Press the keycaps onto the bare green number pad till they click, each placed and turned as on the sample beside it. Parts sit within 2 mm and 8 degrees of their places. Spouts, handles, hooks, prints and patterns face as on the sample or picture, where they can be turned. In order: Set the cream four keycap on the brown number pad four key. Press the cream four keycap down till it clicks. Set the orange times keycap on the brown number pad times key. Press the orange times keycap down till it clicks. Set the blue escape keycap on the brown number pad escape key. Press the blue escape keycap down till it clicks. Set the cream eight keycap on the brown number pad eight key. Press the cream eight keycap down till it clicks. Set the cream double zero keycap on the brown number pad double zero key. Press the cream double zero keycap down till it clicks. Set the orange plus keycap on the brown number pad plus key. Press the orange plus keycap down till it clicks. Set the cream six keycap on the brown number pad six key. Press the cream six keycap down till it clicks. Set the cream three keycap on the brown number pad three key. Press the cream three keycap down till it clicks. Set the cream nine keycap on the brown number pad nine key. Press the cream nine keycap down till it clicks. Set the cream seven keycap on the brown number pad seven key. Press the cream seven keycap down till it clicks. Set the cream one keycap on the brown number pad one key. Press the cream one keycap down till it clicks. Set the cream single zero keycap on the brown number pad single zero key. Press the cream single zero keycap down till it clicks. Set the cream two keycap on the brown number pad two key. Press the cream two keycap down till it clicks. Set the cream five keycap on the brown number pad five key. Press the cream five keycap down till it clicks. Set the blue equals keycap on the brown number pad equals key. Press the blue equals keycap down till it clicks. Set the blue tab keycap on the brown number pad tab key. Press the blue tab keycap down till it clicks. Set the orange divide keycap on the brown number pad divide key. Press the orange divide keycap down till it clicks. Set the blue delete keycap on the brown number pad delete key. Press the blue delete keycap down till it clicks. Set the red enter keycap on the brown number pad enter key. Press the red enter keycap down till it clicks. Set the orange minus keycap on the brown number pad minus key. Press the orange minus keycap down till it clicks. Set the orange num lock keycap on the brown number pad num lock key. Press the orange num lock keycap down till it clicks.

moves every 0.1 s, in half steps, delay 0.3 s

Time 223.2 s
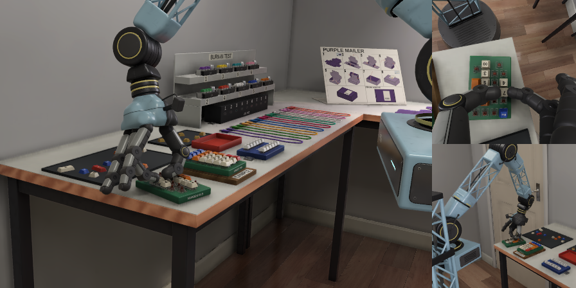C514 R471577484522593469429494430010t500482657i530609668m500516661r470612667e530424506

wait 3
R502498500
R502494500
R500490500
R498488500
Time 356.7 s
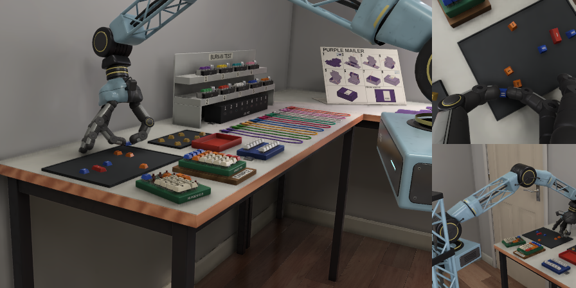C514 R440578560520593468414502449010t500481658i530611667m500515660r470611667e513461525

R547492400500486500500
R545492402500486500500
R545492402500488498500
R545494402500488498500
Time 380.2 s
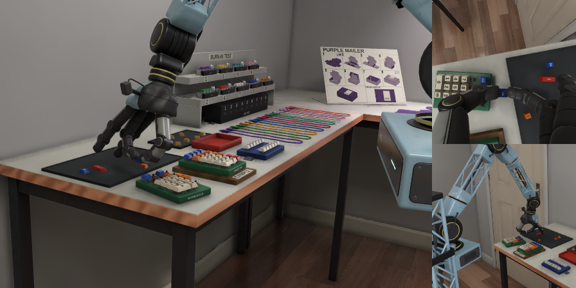C514 R458572502476593471427502568010t500481658i530611667m500515660r470611667e534415494

R508512495498500498500
hold
hold
hold
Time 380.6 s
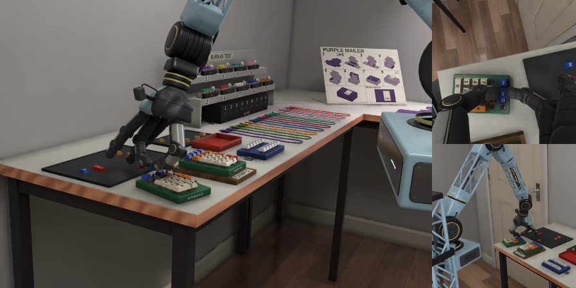C514 R465574495475593472428502570010t500481658i530611667m500515660r470611667e538411492

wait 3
R500506498502500502500
R500512498
R500514498502502502500
R500510500
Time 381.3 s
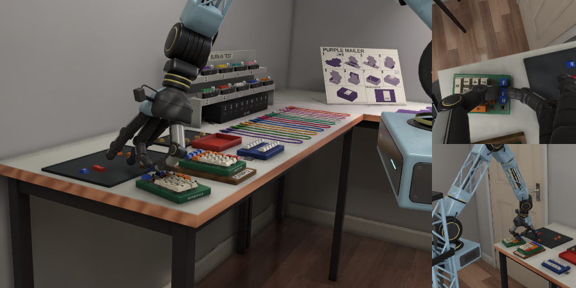C514 R465574495476593472428502570010t500481658i530611667m500515660r470611667e538412493

R500506500
R500504500
hold
hold
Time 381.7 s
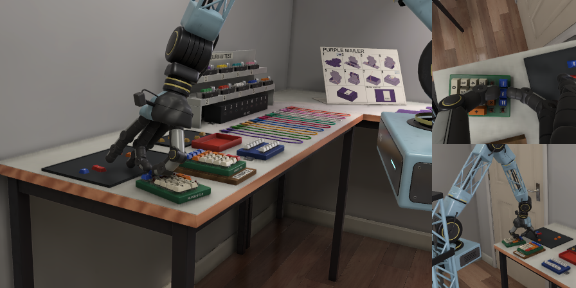C514 R465577495474593473429501570010t500481658i530611667m500515660r470611667e537413494

hold
hold
hold
hold
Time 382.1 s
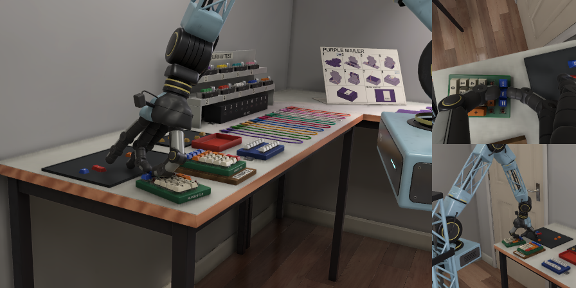C514 R465577495474593473429501570010t500481658i530611667m500515660r470611667e537413494

R498500498
hold
hold
Rm500497499r500499500
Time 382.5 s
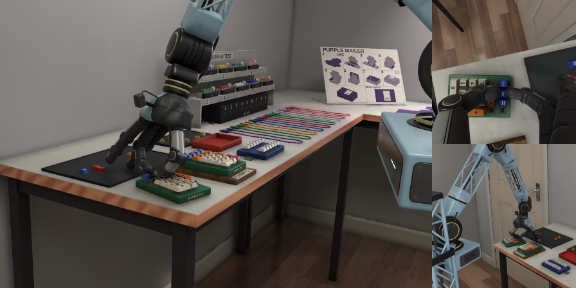C514 R465577495474593473429501570010t500481658i530611667m500515660r470611667e537413494

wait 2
R500496500
R500492500
R502488500
R502488502t500502499m500497499
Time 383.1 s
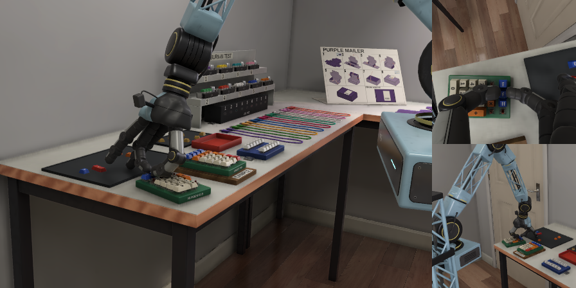C514 R464577495474593473429501570008t500482658i530611667m500514660r470610668e537413494

R502490504
R502494504i500499500
Rt500499501i500507495m500501501r500508495
R502498502t500503501i500514489m500498501r500515489
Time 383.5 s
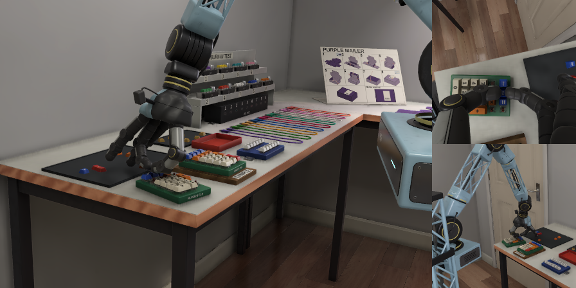C514 R465575495474593473429501570005t500483657i530611667m500511659r470610668e538412493

Rt500504501m500496501
R500500500t500505500
R498502498t500505500r500502498
R496504498t500501499m500498499
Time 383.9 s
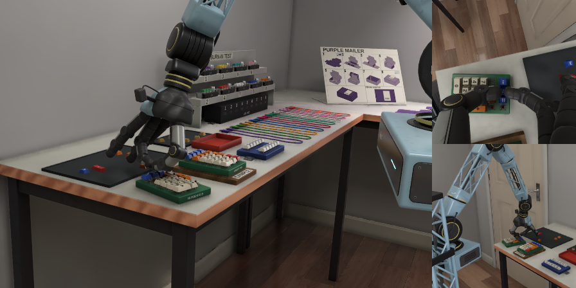C514 R465574496474593473429501570002t500485658i530620661m500510660r470621660e539411493

R498508498500500502500t500502499i500497503m500496498r500496503
R500514500i500495504r500493506
R500514500i500493505m500496498r500492506
R500512500i500493506r500493506
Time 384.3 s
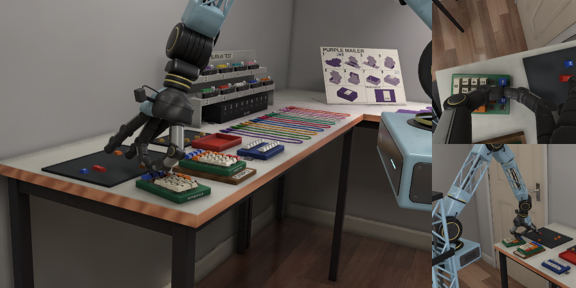C514 R464575496474593473429501570000t500488658i530624657m500508661r470624657e538412494

R500512500t500502499m500496498r500494505
R502516502t500503499i500495504m500493497r500494504
R500518502t500504498i500492505m500492496r500494504
Ri500492505r500493504
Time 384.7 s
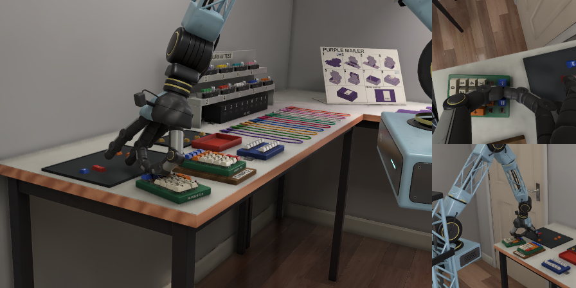C514 R464577496473593473429500570000t500488657i530617663m500507660r470616664e537413495

Ri500492505r500492505
Ri500492505r500492505
Ri500492504
R502498502500498500500t500502500i500498501m500496498r500497501
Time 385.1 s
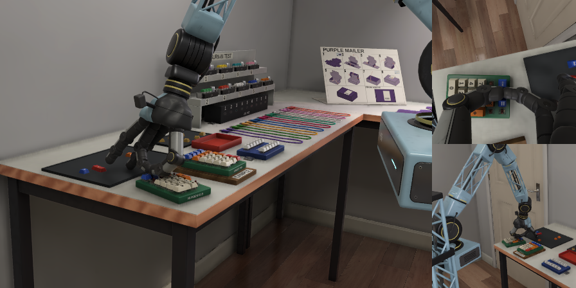C514 R464578496473593473429500570000t500488656i530608669m500506658r470608670e537413496

R500478504500494500500t500496501i500512493m500504500r500509494
R499470510500482500500t500492502i500516490m500511501r500512492
R495474516498470498500t500491502i500516489m500512501r500516489
R494488521498462498500t500493501i500513490r500514489
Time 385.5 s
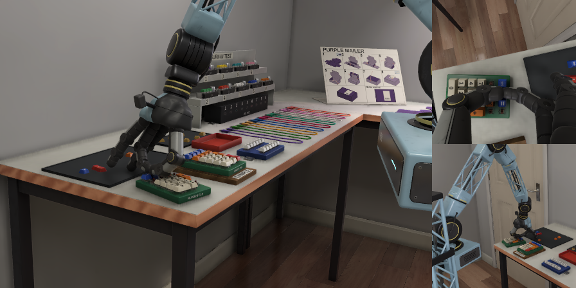C514 R464577496474593473428499569000t500488656i530602673m500507659r470603672e538412494

R494498521500460500500
R496502520500460500500
R494502523500460500500
R492502523500462498500
